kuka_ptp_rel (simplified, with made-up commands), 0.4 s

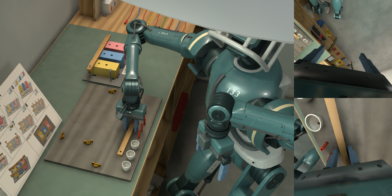R joints 77 61 -94 125 -104 82 15, 353 -232 32, 0 0 -100, 76 -64 0, 32. L joints -10 129 39 116 -45 92 -136, 323 263 345, 0 0 -100, 0 100 0, 110. Torso joints 402. Base. Camera 879 947 1336, -34 -67 -66, -91 42 4

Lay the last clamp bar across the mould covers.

R: PTP_REL {A1 -0.22, A2 -0.13, A3 -0.10, A4 -0.25, A5 -0.24, A6 -0.21, A7 -0.07}
R: GRIP(0.0)
